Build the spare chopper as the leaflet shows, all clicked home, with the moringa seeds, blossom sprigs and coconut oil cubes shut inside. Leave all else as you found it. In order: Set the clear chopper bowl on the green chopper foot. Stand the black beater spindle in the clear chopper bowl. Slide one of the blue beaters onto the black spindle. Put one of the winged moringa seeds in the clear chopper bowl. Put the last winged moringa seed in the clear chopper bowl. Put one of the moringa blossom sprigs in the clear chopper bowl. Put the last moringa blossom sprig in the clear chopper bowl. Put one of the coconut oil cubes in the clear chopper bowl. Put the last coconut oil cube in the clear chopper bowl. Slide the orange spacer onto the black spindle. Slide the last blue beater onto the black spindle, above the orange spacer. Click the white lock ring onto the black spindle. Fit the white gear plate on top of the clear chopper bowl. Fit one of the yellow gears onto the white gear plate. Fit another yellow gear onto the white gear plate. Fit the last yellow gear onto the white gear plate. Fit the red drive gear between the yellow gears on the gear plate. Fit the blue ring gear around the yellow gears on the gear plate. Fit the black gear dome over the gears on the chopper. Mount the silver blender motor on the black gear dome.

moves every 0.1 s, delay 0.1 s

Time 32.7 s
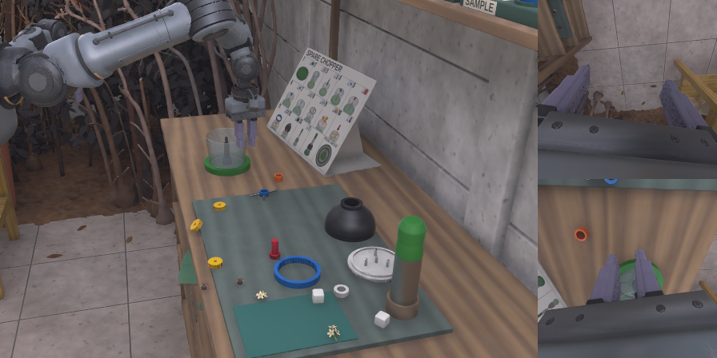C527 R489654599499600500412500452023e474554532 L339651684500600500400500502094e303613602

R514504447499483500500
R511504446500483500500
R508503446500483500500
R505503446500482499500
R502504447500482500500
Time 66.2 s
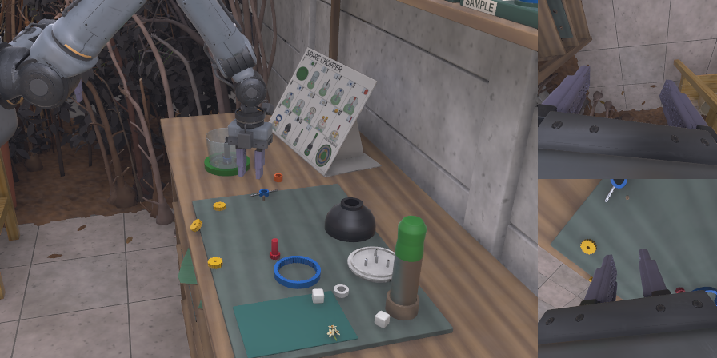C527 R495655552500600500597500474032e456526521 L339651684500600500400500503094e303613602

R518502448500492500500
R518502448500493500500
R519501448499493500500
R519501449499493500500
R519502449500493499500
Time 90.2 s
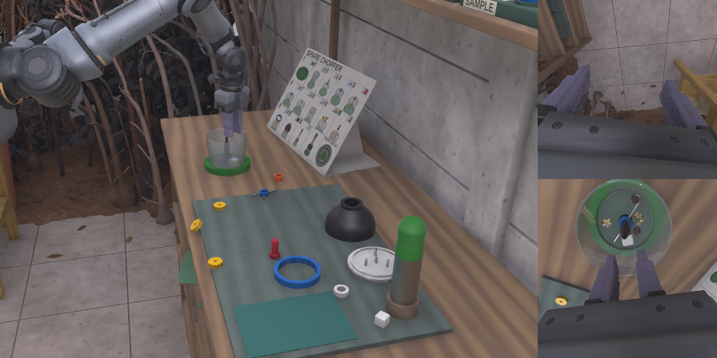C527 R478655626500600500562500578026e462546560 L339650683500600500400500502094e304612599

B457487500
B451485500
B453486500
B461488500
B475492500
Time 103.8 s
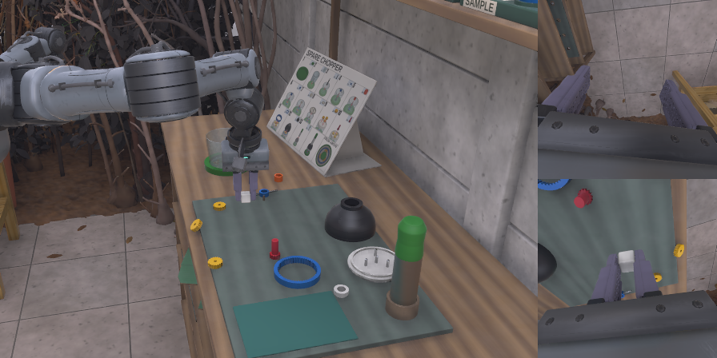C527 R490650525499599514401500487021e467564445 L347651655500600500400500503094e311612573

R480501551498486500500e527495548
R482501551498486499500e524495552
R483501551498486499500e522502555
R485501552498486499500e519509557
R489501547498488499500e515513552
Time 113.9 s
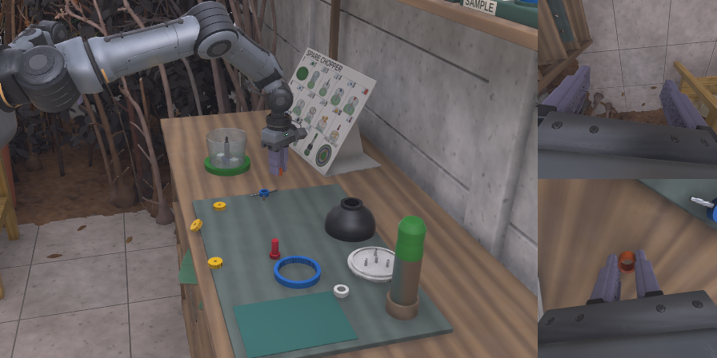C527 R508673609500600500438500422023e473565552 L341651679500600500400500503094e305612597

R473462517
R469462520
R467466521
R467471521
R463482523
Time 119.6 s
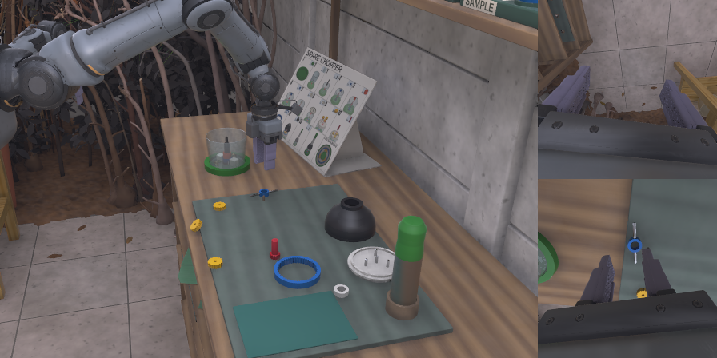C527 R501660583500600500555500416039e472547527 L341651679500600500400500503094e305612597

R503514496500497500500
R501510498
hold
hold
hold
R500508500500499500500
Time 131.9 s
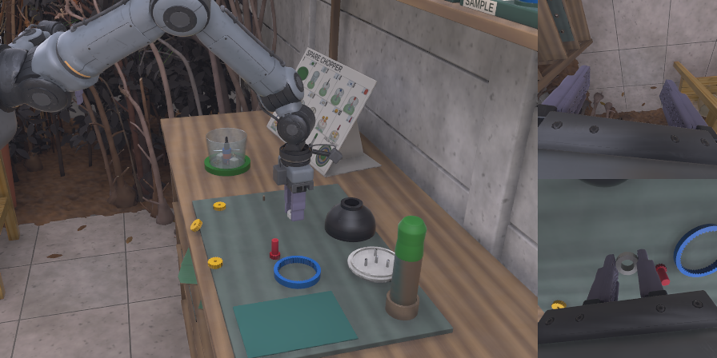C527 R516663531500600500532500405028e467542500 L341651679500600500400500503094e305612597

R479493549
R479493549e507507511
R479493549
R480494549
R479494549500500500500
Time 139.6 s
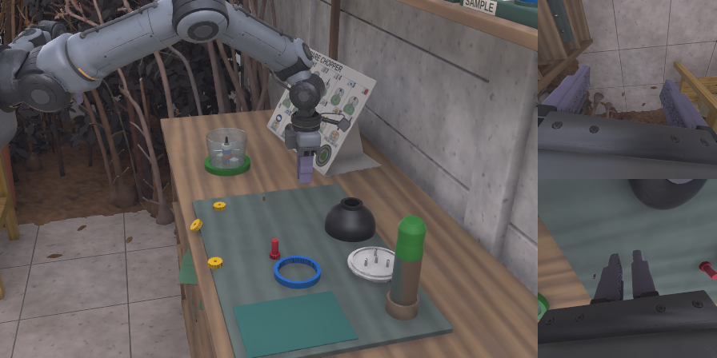C527 R528655548500600500518500402017e472548509 L341651679500600500400500503094e305612597

R530502455
R530502455500502500500
R530502455500503500500
R530502455
R529501455500502499500
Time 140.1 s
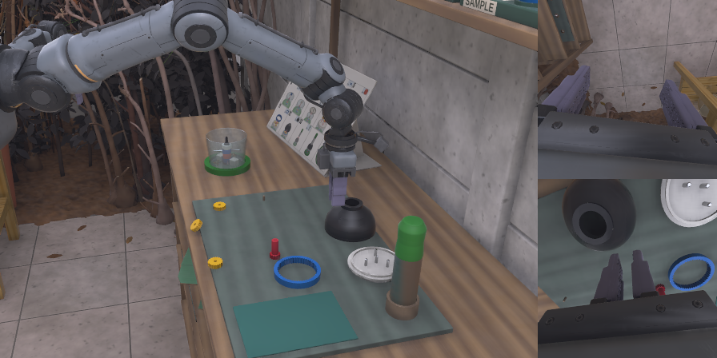C527 R545656522500600500513500401017e475554508 L341651679500600500400500503094e305612597

R529501456500503499500
R528503458
R523506465499502500500
R517509474
R510512486
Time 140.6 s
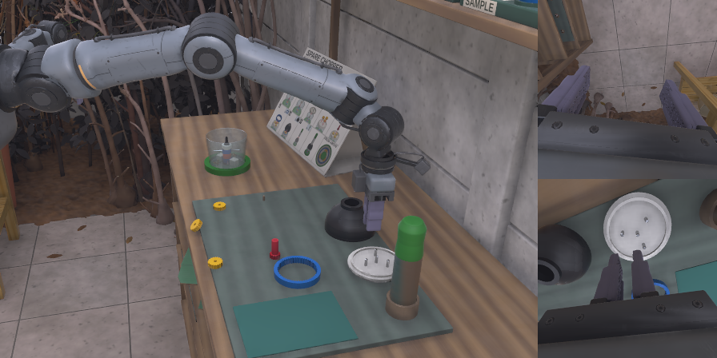C527 R558657502500600500509500400017e478567509 L341651679500600500400500503094e305612597

R504514495
R501509499
hold
hold
hold
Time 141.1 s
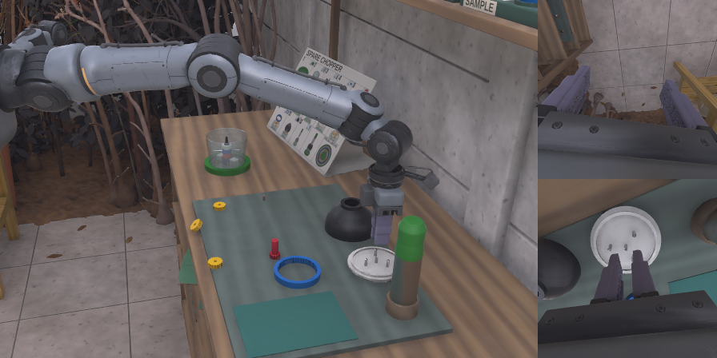C527 R561662498500600500509500400017e480574509 L341651679500600500400500503094e305612597

hold
hold
R500501499
hold
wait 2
R500503500500504500500
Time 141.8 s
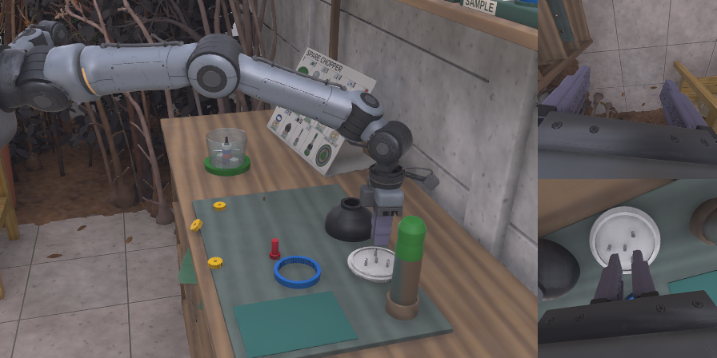C527 R561662498500600500509500400017e480574509 L341651679500600500400500503094e305612597

R499508501500507500500
R499512502500510500500
R499515502500512500500
R499518501500509500500
R500520501500505500500
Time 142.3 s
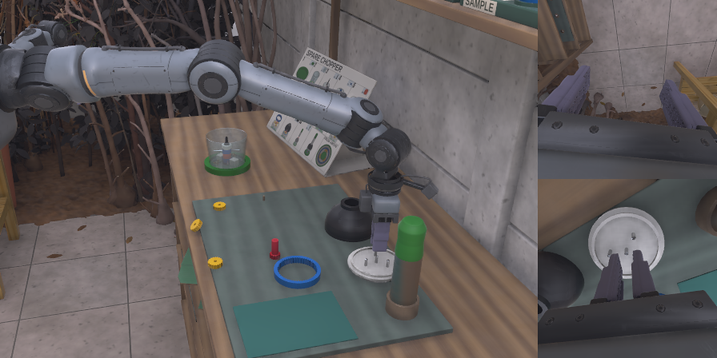C527 R561668499500600500493500400017e480579509 L341651679500600500400500503094e305612597

R500518500
R500515501500501500483
R501509500
hold
R500500499
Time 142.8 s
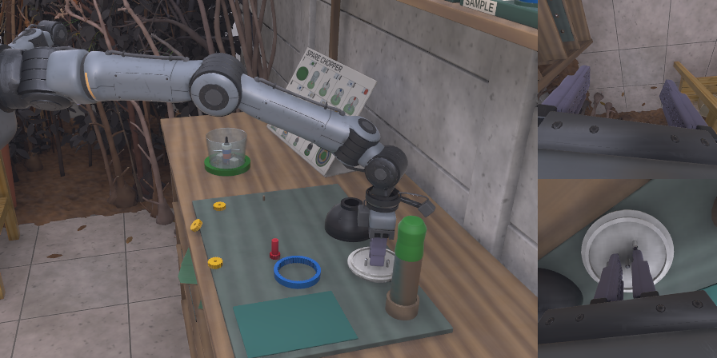C527 R561676499500600500489500401013e480583510 L341651679500600500400500503094e305612597

hold
hold
hold
R499490500
R498479502
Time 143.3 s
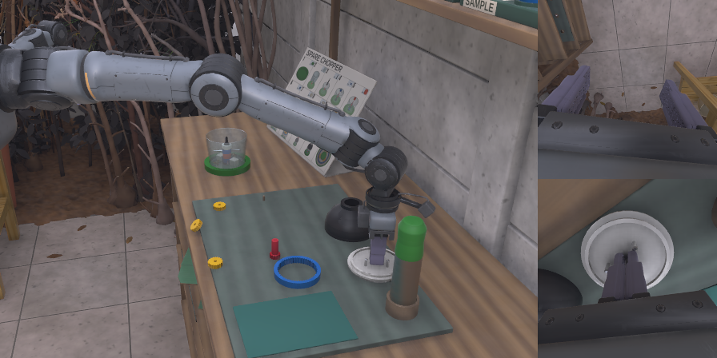C527 R561676499500600500489500401005e480583510 L341651679500600500400500503094e305612597

R495471508e499479499
R490469516
R486468521
R484468525
R480472531
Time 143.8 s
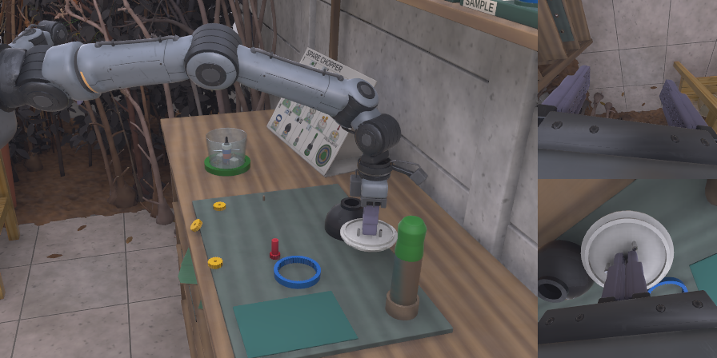C527 R555658508501600499489499401005e478565507 L341651679500600500400500503094e305612597

R475483537
R471493542
R470497545
R470497546
R470498546
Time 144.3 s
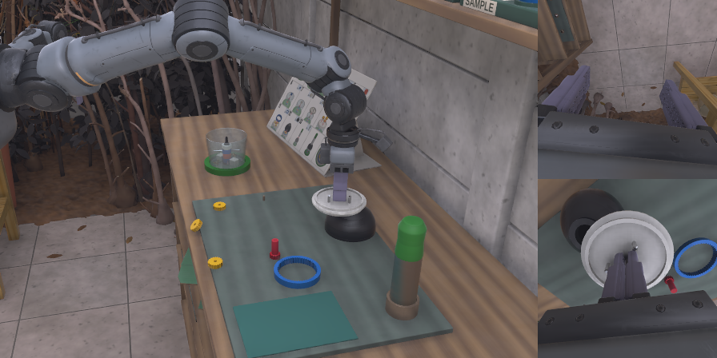C527 R541653528500600499489499401005e474555503 L341651679500600500400500502094e305612597

R470498546
R470498546
R470498546
R470498546
R469498546
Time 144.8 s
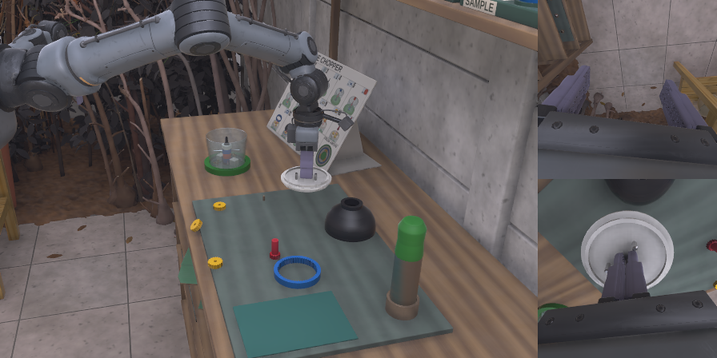C527 R523651556500600500489500401005e474554506 L341651679500600500400500503094e305612597

R469499546
R470498546e506509519
R471497546e503502524
R471498546e501497529
R469499546e500497531
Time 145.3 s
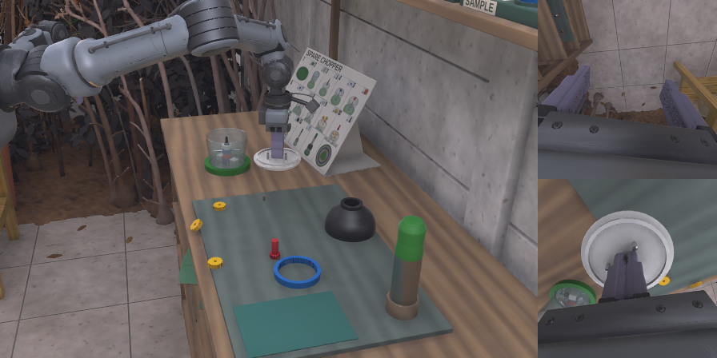C527 R508650579500600499489499401005e477557515 L341651679500600500400500503094e305612597

R470498546e502506530
R472497544501500500500e502510530
R473497543e496498534
R472498544e487481542
R470499547
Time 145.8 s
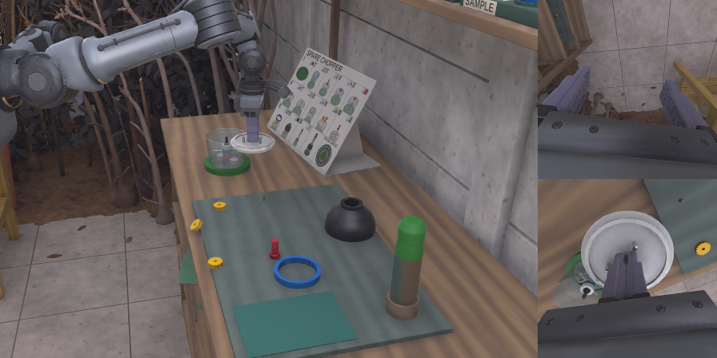C527 R490649606500600500489500401005e474555537 L341651679500600500400500503094e305612597

R470499547
R470500545
R474501539
R479504532
R487508521
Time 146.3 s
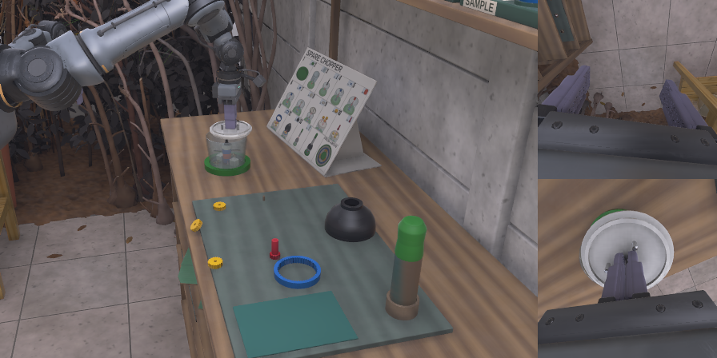C527 R475650627500600500489500401005e466551556 L341651679500600500400500503094e305612597

R494510510
R498506503
hold
hold
hold
R500501500
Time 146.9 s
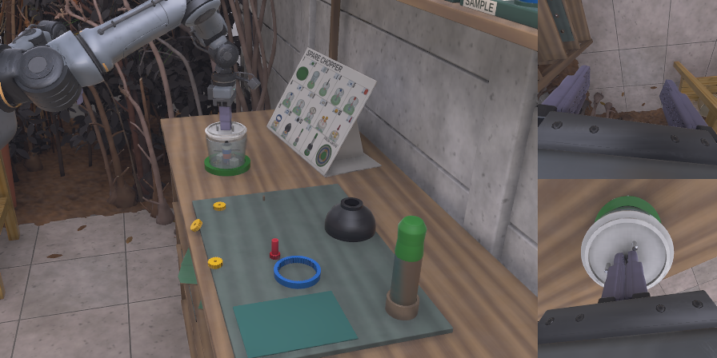C527 R473653631500600500489500401005e463552562 L341651679500600500400500503094e305612597

R500502500
R500502500
R500503500
R500505500
R500505500
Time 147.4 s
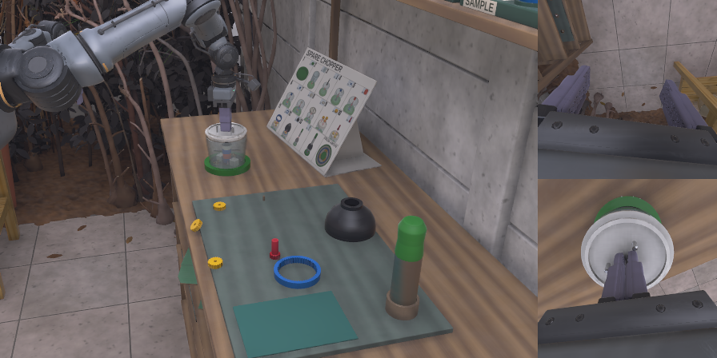C527 R473654631500600500489500401005e463552563 L341651679500600500400500503094e305612597

R501504500
R501503500
hold
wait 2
R500502499
R500504498
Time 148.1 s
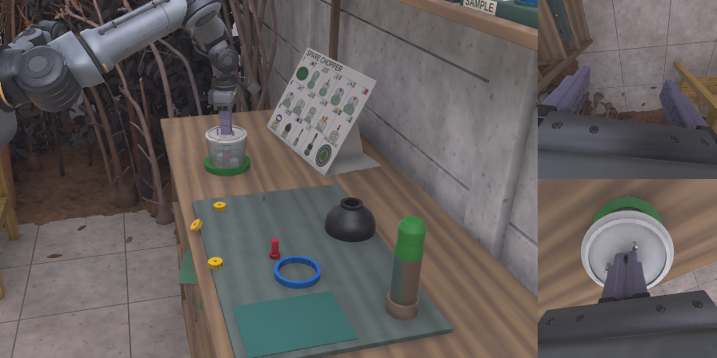C527 R473656631500600500489500401005e463553563 L341651679500600500400500503094e305612597

R499506498
R499508497
hold
hold
R500505498
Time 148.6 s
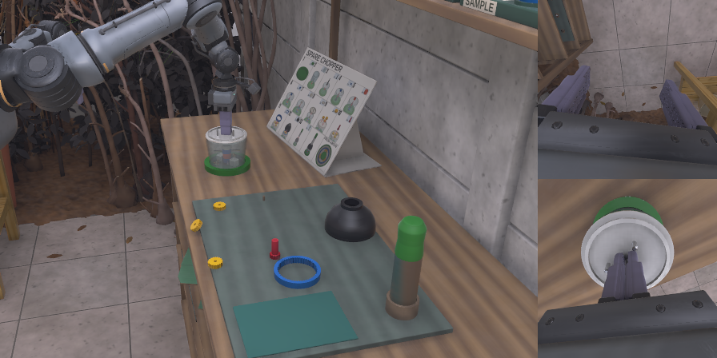C527 R473657631500600501489501401005e464554563 L341651679500600500400500503094e305612597

R500502499
R500501499
R500500500500500500510
R500500500500500500509
hold
hold
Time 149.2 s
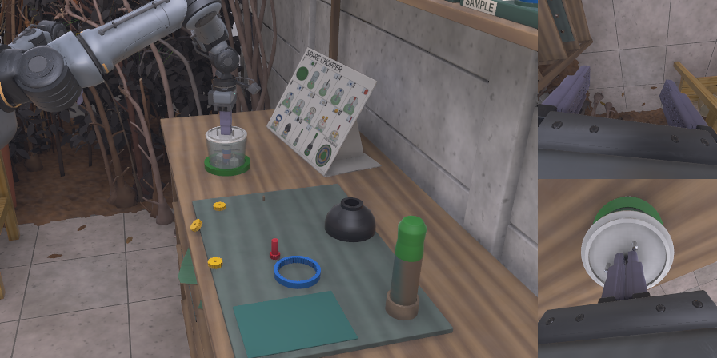C527 R473657631500600500489500401005e463553563 L341651679500600500400500503094e305612597

hold
hold
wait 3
R500490499
R500481498500500500527
R500479492500501500500
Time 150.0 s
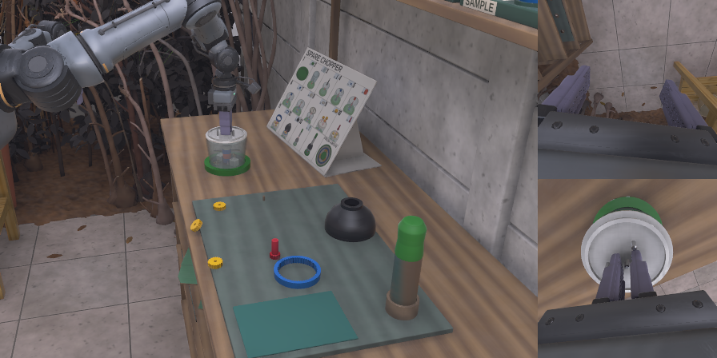C527 R473654630500600501489501401014e463551561 L341651679500600500400500503094e305612597

R499483482
R500490467500502500500
R500497456500504500500
R499501453499504500500
R499502456499503500500
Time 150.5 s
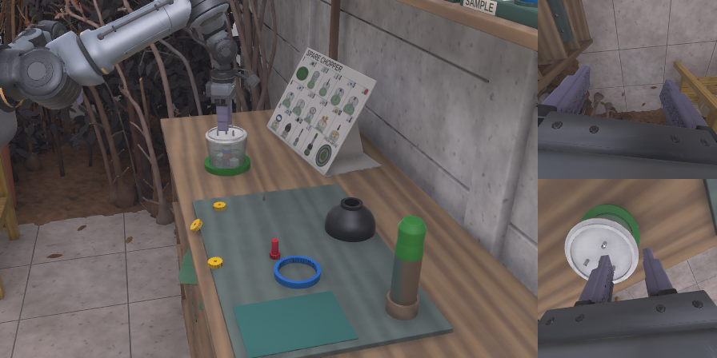C527 R473648614500600501485501401041e472552542 L341651679500600500400500503094e305612597

R500505458500503500500e515519457
R499509459500503500500e507506462
R499510460499503500500e498487469
R500511456499503500500e493478469
R500514450499503500500
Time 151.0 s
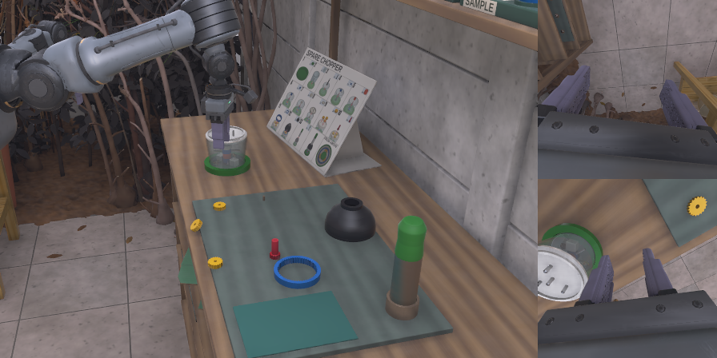C527 R472651594500600501480501402041e476554525 L341651679500600500400500502094e305612597

R500515447500504500500
R500515449500504500500
R500516457499503500500
R499517467499503501500
R500516480
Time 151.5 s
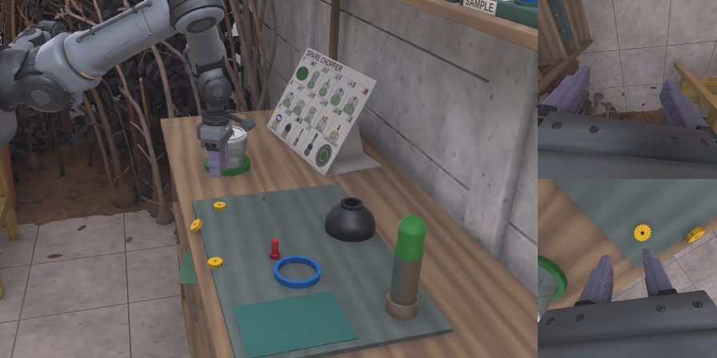C527 R473659568501600500474501404041e470544508 L341651679500600500400500503094e305612597

R500515491
R500510498
hold
hold
hold
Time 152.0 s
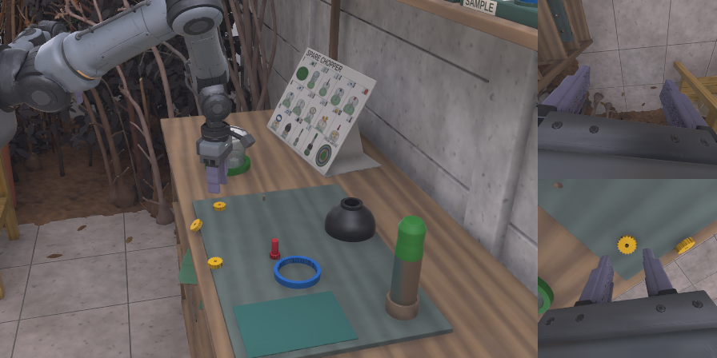C527 R472665562500600500472500404041e470545507 L341651679500600500400500503094e305612597

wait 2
R500508500
R501517499
R501524499
R501526500
R500522500
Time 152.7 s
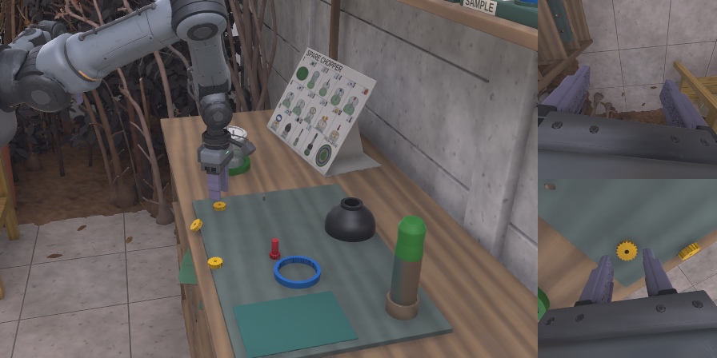C527 R473673562500600500472500404041e474551510 L341651679500600500400500503094e305612597

R500515499500500499482
R501508500
R500503501
hold
hold
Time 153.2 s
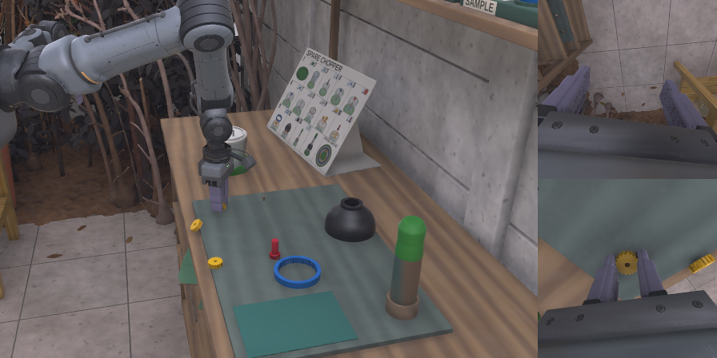C527 R473679562501600500472500404028e475554512 L341651679500600500400500503094e305612597

hold
R500491501500500500495
R500482504500501500500
R502477513500502500500
R502476523500503500500
R503475534500505500500
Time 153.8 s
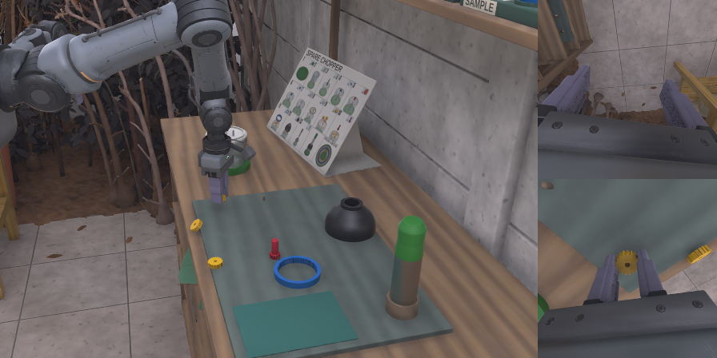C527 R473671566501600500470500405028e474551511 L341651679500600500400500503094e305612597

R504476541500506500500
R504476544500507500500
R504476543500507500500e508521523
R503479539500506500500e505515526
R503482535500505500500e504516526
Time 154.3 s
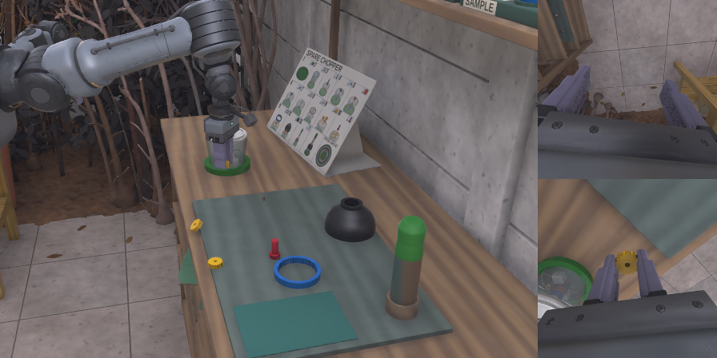C527 R475659586501600500460500408028e477559519 L341651679500600500400500503094e305612597

R503483532500504500500e502511525
R503484530500504500500e496492526
R503485529501504500500e488472529
R502487531501504500500e484467532
R503491539501505500500
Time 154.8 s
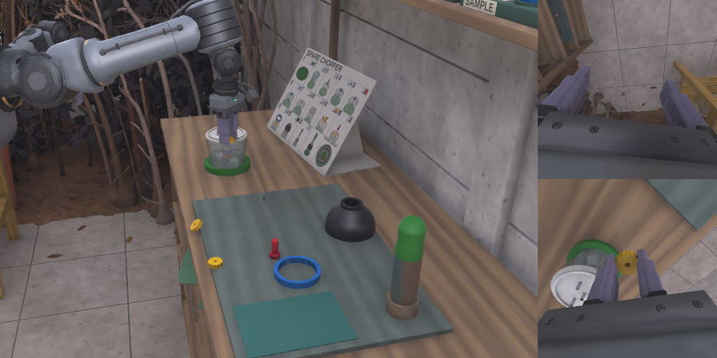C527 R477649605500600500451500413028e474554537 L341651679500600500400500503094e305612597

R503496545501506500500
R503501540500506500500
R503504532500505500500
R502508520
R501510510501501500500
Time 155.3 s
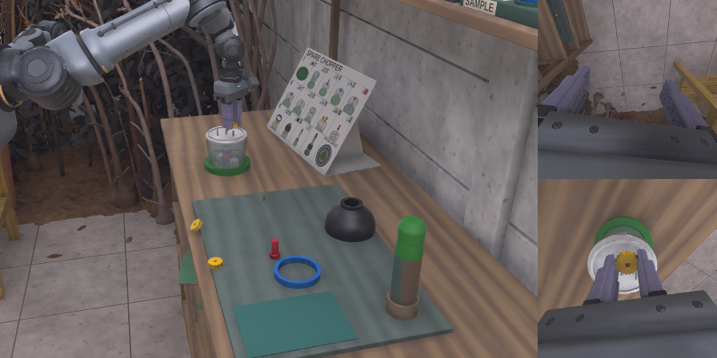C527 R478648624500600499443500418028e466550556 L341651679500600500400500503094e305612597

R500507503
hold
hold
hold
hold
R501501500
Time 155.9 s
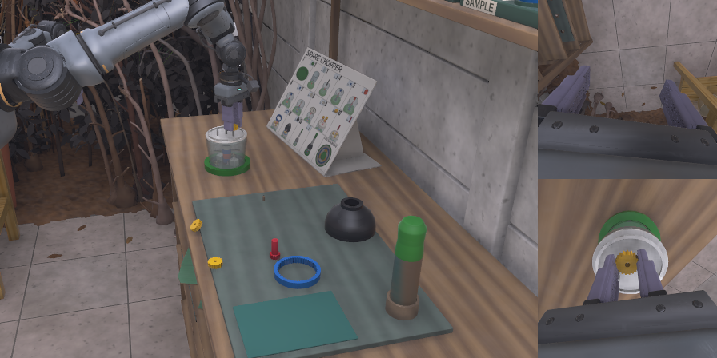C527 R478651627500600500442500418028e466552558 L341651679500600500400500503094e305612597

R501503500
R500504500
R500505500
R500505500
R500506500
